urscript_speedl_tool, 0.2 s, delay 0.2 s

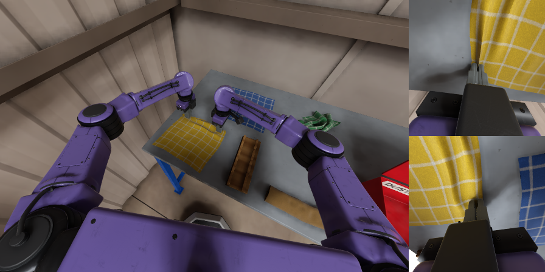R 77 585 437, 0 100 0, 50 0 86, 6. L -88 585 528, 0 100 0, -51 0 -86, 2. Base. Head 9 56. Camera 600, 0 83 56, 100 0 0

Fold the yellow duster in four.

speedl(in_tool([-0.001, -0.024, -0.063, -0.15, 0.00, 0.00]), a=5) # right
rq_move(246) # right
speedl(in_tool([0.000, 0.025, -0.061, 0.15, -0.02, 0.00]), a=5) # left
rq_move(255) # left
set_base([0.000, 0.000, 0.00])
set_head([0.00, 0.00])
